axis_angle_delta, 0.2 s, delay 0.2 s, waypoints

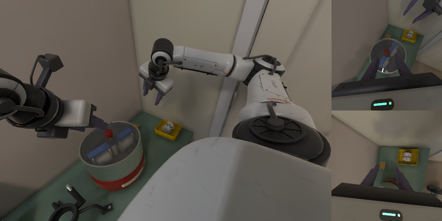R 448 -496 272, 42 -27 -87, -90 1 -44, 59. L 452 -212 318, 32 -50 -80, -84 -54 0, 56. Base. Camera 115 -74 598, 42 -68 -60, -86 -52 0

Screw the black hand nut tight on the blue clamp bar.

done
